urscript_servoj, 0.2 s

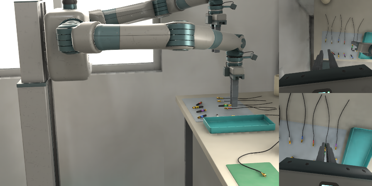R joints 93 26 -104 72 -84 78 -135, 735 -188 45, 1 0 -100, 0 -100 0, 8. L joints 100 14 -84 68 96 -100 -113, 711 52 239, 0 -3 -100, 21 -98 3, 20. Torso joints 620. Camera 233 -1939 563, 6 97 -25, 100 -7 -3
servoj([1.6276, 0.4506, -1.8201, 1.2500, -1.4596, 1.3644, -2.3586]) # right
rq_move(240) # right
servoj([1.7412, 0.2409, -1.4587, 1.1798, 1.6780, -1.7453, -1.9686]) # left
rq_move(215) # left
set_torso([0.620])

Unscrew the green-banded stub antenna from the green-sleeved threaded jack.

servoj([1.7186, 0.4645, -1.7914, 1.2583, -1.4009, 1.4645, -2.3625]) # right
rq_move(255) # right
servoj([1.7241, 0.2246, -1.4259, 1.2382, 1.7005, -1.6707, -2.0019]) # left
